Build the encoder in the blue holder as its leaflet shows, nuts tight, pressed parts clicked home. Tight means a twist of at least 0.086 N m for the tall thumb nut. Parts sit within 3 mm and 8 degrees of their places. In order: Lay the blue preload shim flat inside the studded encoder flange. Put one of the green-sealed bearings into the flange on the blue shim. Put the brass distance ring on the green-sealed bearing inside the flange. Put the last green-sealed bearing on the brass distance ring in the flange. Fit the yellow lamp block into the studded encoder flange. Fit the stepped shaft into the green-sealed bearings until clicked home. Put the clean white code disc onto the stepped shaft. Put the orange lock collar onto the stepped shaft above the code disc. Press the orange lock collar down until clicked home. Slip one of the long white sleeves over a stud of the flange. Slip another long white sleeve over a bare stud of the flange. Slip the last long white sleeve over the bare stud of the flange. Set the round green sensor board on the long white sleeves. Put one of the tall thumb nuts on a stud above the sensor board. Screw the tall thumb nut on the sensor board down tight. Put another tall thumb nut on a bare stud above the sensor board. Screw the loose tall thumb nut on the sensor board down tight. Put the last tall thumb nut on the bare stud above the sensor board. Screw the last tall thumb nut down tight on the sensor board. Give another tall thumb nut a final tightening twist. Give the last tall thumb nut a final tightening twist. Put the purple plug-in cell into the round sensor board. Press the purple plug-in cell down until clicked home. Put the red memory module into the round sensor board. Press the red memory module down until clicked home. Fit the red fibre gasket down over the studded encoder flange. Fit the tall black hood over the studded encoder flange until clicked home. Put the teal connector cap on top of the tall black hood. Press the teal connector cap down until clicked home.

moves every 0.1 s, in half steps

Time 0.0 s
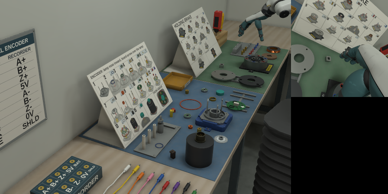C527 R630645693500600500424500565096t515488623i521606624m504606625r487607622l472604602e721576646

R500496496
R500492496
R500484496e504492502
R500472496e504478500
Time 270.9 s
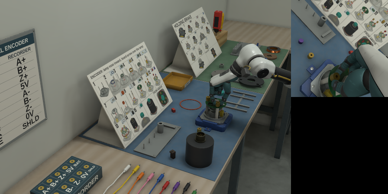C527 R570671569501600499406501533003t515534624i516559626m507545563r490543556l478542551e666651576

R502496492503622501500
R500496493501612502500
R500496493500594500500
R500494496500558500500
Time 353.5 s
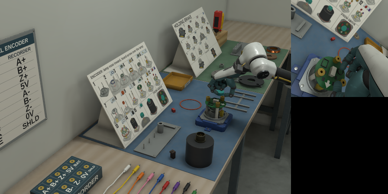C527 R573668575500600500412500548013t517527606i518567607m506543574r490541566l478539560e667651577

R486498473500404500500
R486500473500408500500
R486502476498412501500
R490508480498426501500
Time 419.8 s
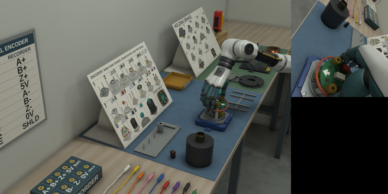C527 R570675577496600501438499422085t515498625i521597626m504599626r487598622l472598606e661647606

R498518494t500509501m500499500r500499500
R498518494t501506501i499498501
R499518496t501503501i500499500m500502500
R499518496t500495499i500502498m500502499r500504500l500503499
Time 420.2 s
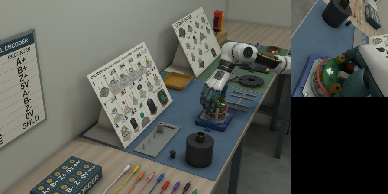C527 R570679576496600501438498421087t515497625i521599626m504599626r487597622l472597606e661648605

R499520496t500496499i500502498
R497518497t500498500i500502499r500503500
R499510498i500501500
R500504497
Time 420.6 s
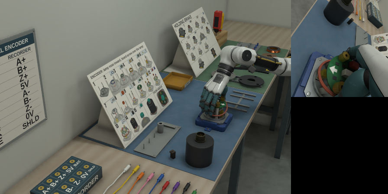C527 R570682576496600501438499421096t515488623i521601625m504601625r487600622l472600605e662649604

Rt500506502m500498501
Rt500508502
Rt500509502i500499501
Rt500502501i500506499m500504501r500506500l500505497
Rm500506500
Rt500499500i500504498r500505500
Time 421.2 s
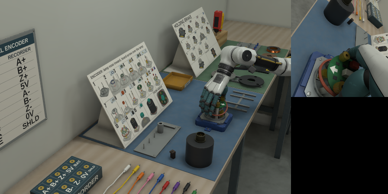C527 R570682576496600501438498421096t515488623i521607624m504605626r487605622l472603603e662649604

Rm500502499
Rt501503501
Rm500499500
hold
Rt501505502
R500494497i500501500
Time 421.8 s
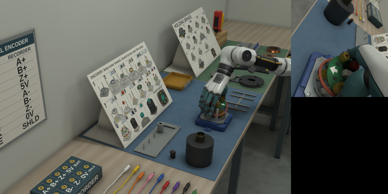C527 R570682576496600501438498421096t515486622i521606624m504606625r487607622l472605602e662649604

R500480497
R500462497t501506502i500499500
R499444496
R500440497
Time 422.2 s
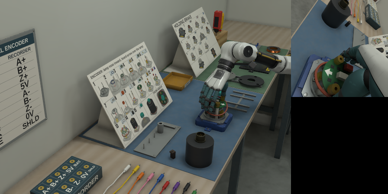C527 R570676576496600501438498421096t516491624i521606624m504606625r487607622l472605602e661648606

R502450499t500498499
R503466497t500497499
hold
hold
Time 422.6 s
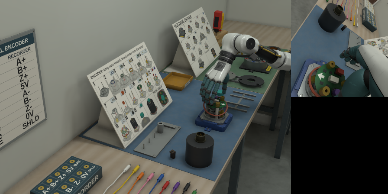C527 R570669576496600501438499422096t516489623i521606624m504606625r487607622l472605602e659646608

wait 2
Rt500499500
hold
R502496499
Rl500499501
Rr500496501
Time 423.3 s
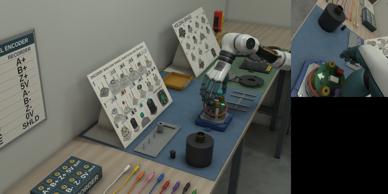C527 R570669576496600501438499421096t516487623i521606624m504606625r487607622l472605602e659646608

Ri501500500m501500500r500476499l500489505
Ri502500500m502500500r501442480l504457504
Ri502500500m502500500r502441455l507438481
Rr503463448l506450456
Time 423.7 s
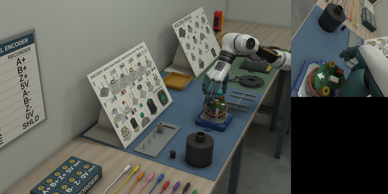C527 R570669576496600501438499421096t516487623i523606624m505606625r488550602l476560605e659646608

Rm501500500r502490465l503478458
Rl500499475
Rr500501497l500501492
R500494497t499508501i501488501m500491500r500500499l501501496
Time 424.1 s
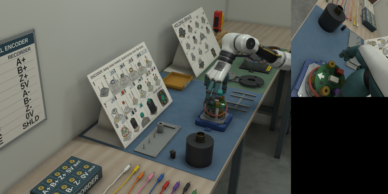C527 R570669576496600501438499421096t516487623i523606624m506606625r490540567l478539562e659646608

R499486496t499512501i501483501m500488500r500500499
R499478493t500514501i500485501m500488500
R497476487500496500500i500486500m500488500
R494478478500494500500i500487500m500488500
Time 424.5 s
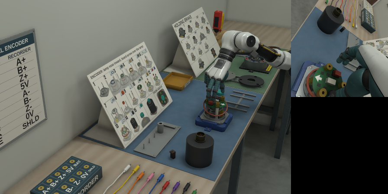C527 R569665575496600501439498421073t515502626i524587625m506592625r490540566l479539560e657645607

R490484467500492500500i500489500m500488500
R486490457500492500500t500504498i500495500m500488500
R481494445502488499500t500510499i500497500m500495500
R475494434502484499500t500512500m500495500
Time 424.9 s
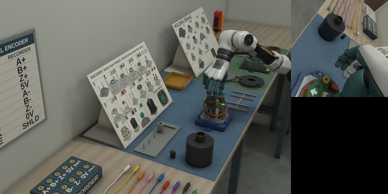C527 R567664568496600501443498418057t515506624i524576625m506578625r490540566l479539560e651647596

R470494423499482498500t500502500m500498500
R470494417499482498500t500512499i499493499m500491498r500500498l500500499
R469494413502480499500t500505500i500500501m500499500r499500500l500499500
R468492411502480499500t500503500i500500501m500499500r500500501
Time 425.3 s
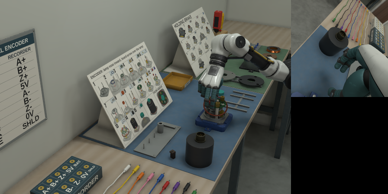C527 R560663550498600500456499410038t515519624i523572625m506572624r490540565l479539559e641645576

R468492411500480500500t500499500i500503500m500504501r500500501l500500501
R468492411500480500500
R469492413500480500500
R470492414500480500500i500501500
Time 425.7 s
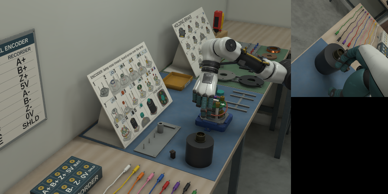C527 R552662532499600500470500405042t515518624i523575625m506575625r490540566l479539560e632637560

R473494420500482500500
R476494430500484500500
R481494442500486500500
R485496455500490500500
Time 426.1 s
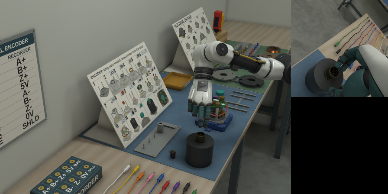C527 R547662517500600500482500402042t515518624i523575625m506576625r490540566l479539560e625627551

R489500470500494500500
R496506477500496500500
R498512486
R499512493498498501500
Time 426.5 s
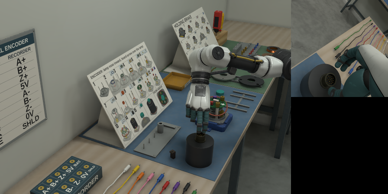C527 R545664512500600500485500401042t515518624i523575625m506576625r490540566l479539560e623623548

R500506497
hold
hold
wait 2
R504498499
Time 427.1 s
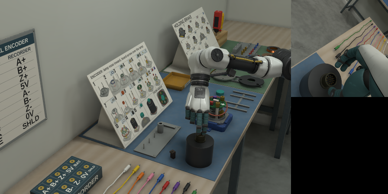C527 R545665512500600500486500401042t515518624i523575625m506576625r490540566l479539560e623623548

hold
R504496499
hold
hold
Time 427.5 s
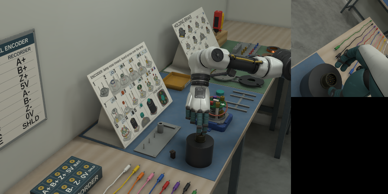C527 R545665512500600500486500401042t515518624i523575625m506576625r490540566l479539560e623623548

hold
Rt500498501i500503501
Rt499491502i500511502m500506501r500499505l500499501
Rt499480501i499518501m499517501r499505532l502496516
Rt500475499i498524499m498525501r497534553l499515541
Rt501479497i498517498m498524499r498558547l493550545
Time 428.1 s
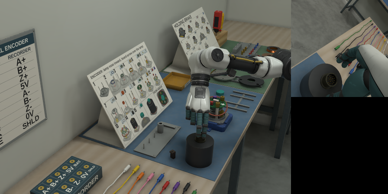C527 R545665512500600500486500401069t514504626i523590627m506587627r489539587l480535570e623623548

Ri498511497r499555523l492563525
Rt500495499r500534503l494549501
Ri500504499r500517498l499520494
Rl500508496
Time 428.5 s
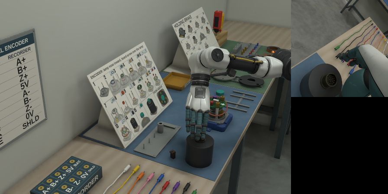C527 R545665512500600500486500401096t515488623i521602625m504606625r488603623l472600604e623623548

Rl500504498
hold
hold
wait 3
R510496515503508503500
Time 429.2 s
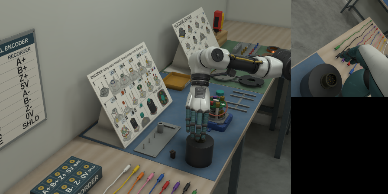C527 R545665512500600500486500401096t515487623i521606624m504606625r488607622l472604602e623623548

R519494534505516506500
R530492559511528509500
R540490579515538514500
R548494601519548515500
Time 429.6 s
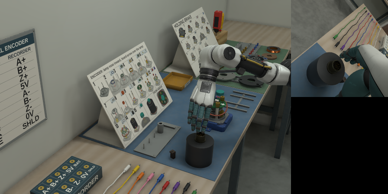C527 R550664524493600507467504406096t515487623i521606624m504606625r488607622l472604602e634635551

R555500614523554514500
R554506623526558512500
R554508623528560510500
R550508618528558508500
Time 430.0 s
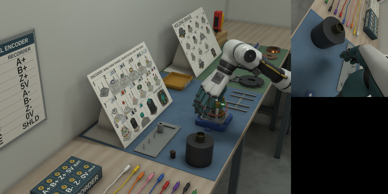C527 R560665550491596527432513428096t515488623i521606624m504606625r488607622l472604602e650648556

R545508604525550505500
R537510585523540502500
R525510563516530500500
R514516538510520499500
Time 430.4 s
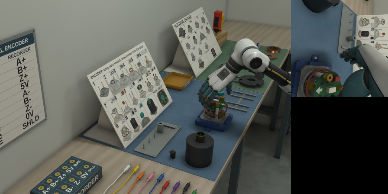C527 R568667569499591541414520454096t515488623i521606624m504606625r488607622l472604602e658652560

R509520519507510499500
R504516505
R502506499
hold
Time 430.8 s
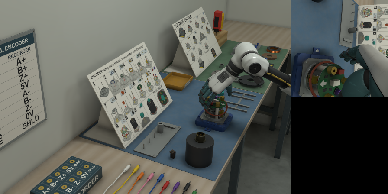C527 R569670571502590544412522458096t515488623i521606624m504606625r488607622l472604602e659653561

hold
hold
hold
hold
R500496497
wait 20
R501508504500502500500
R501522510
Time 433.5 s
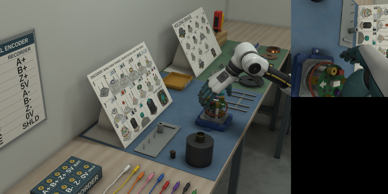C527 R569671572502590544412522459096t515488623i521606624m504606625r488607622l472604602e659653562

R503528513
R503528513
R504520510
R502514506
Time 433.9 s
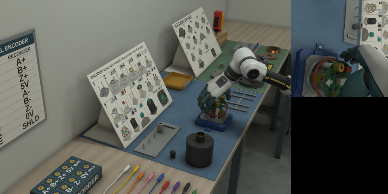C527 R569677575502590544412522459096t515488623i521606624m504606625r488607622l472604602e662654566

R501510504
R501508504
R501504502
hold
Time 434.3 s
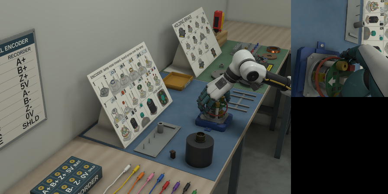C527 R569679576502590544411522459096t515488623i521606624m504606625r488607622l472604602e662655567

hold
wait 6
Rt500505501i500497501m500498500r500497500l500498501
Rt500506501i500494501m500495500r500495500l501497502
Rt500505501
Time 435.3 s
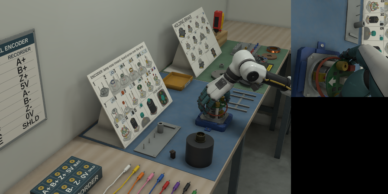C527 R569679576502590544412522459096t515491624i521603625m504604625r488604622l472602603e662655567

Rt500504501i500498500m499500500r500494500l500496502
Rt500510502i500497501m500500501
Rt500513503i500494502
Rm500498500
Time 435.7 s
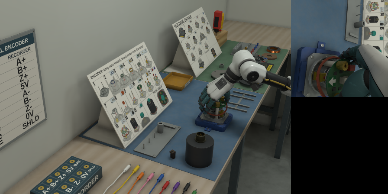C527 R569679576502590544411522459095t515493624i521602625m504603626r488598622l472599605e662655567

R500496500497500500500t501515502i499491502m500497500
R500494500492500499500t501515502i499490502
R500490503486500502500t501515502m500496500
R501490502483500502500
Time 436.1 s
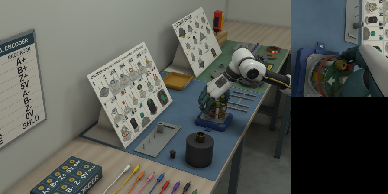C527 R569679576502591540412521458093t515494625i521602625m504603626r488598622l472598605e662655570

R501490504477500501500
R501490504472500501500
R502492506470500502500
R502494506470500502500
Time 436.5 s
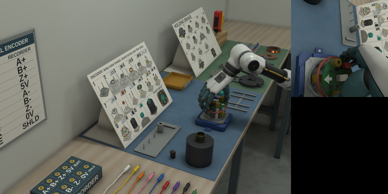C527 R569678576501597524411512455093t516494625i521602625m504603625r488598622l472598605e663655582

R501498502470500502500
R501502502472500501500t498514502
R502504499477500501500
R502504499487500501500
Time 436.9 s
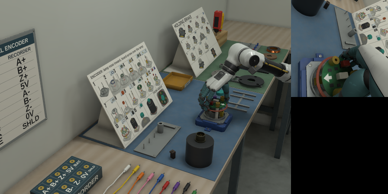C527 R569678576500600503411501454094t515494624i521602625m504603625r488598622l472598605e665653595

R500504497
hold
hold
R500504497498500504500
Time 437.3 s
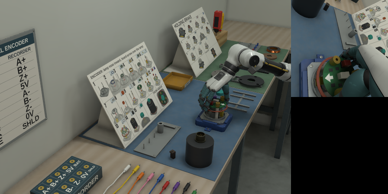C527 R569679576500600500411500454094t514494624i521602625m504603625r488598622l472598605e666653596

R503510497497500505500
R503514497
R500512497
R499512498t501514502
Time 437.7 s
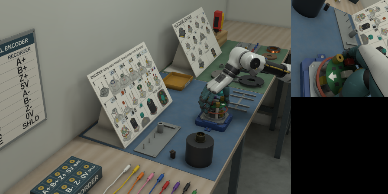C527 R570681576497600499411497454094t514494624i521602625m504603625r488598622l472598605e668653597

R499512498
hold
R500504500500500500500
R500504500
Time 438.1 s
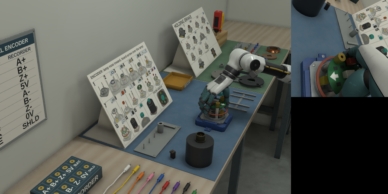C527 R570682576497600499411497454094t515494624i521602625m504603625r488598622l472598605e668653597

Rt500513502m500497501
hold
Rt500506501i500496501m500499500
Rt500501500i500499500m500500499
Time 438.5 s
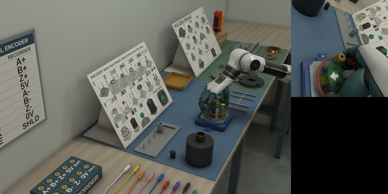C527 R570683576497600499411497454094t515494624i521602625m504603626r488598622l472598605e668653597

Rt500498500i500502500m500502500r500502500l500502499
Rt500496499i500504499m500503500r500505500
Ri500504499r500505500
hold
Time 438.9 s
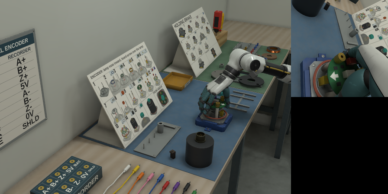C527 R570683576497600499411497454096t516489623i521608624m504606625r488602622l472600604e669653596

Rt499500500
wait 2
Ri499499500
hold
Rt499502500
hold
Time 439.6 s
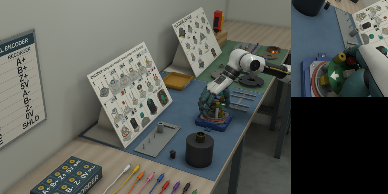C527 R570683576497600499411497454096t515488623i520607623m504606625r488603622l472600604e669653596

Ri501500500
hold
Rt500501500
Rt500502500
Rt500502500
Rt500503501
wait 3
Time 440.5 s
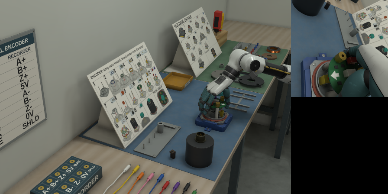C527 R570683576497600499411497454096t516492624i521607623m504606625r488603622l472600604e669653597

hold
hold
hold
hold
hold
hold
hold
hold
hold
hold
hold
hold
Rt499500500
hold
hold
hold
Rt499501500
hold
hold
hold
hold
hold
Rt499500500
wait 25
Rt500501500
hold
hold
hold
Rt500499500
hold
hold
R500482497t499501500
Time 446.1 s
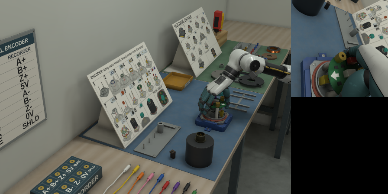C527 R570683576497600499411497454096t516492623i521607623m504606625r488603622l472600604e669653596

R500464497t499501500
R499442498t499498500r500503500l500501500
R502430499t500495500l500502499
R500434497i500499501l500503499
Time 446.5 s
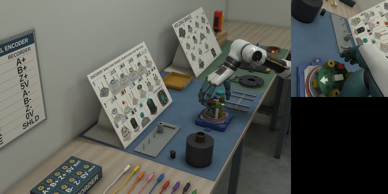C527 R570673576497600499411497454096t515490623i521607623m504606625r488606622l472601604e666652599

R500450497r500501500
R500470497t500499500l500503498
hold
hold
hold
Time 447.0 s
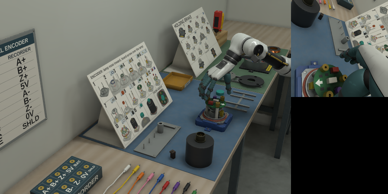C527 R569667576497600499411497454096t515488623i521606624m504606625r488607622l472604602e663651600

hold
Rm501500500r500491501l500498501
Ri501500500r500461496l502480507
Ri502500500m502500500r502437470l506449499
Ri502500500r502447450l507438472
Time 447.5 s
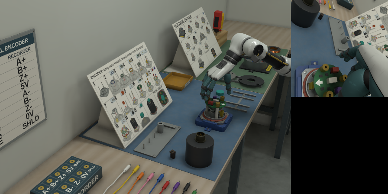C527 R569667576497600499411497454096t515488623i523606624m505606625r488552605l475566607e663651601

Rr502475454l504459454
Rr501496476
Rl501501482
Rr500500495l501500494
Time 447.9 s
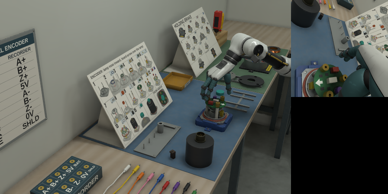C527 R570667576497600499411497454096t515488623i523606624m506606625r490540570l478539563e664651601

R500492497t500512501i500485501m501488500
R500486494500498500500
R499482490500496500500t500513501i500487500m500488500l500500499
R496482483500494500500t500509500i500489500m500488500
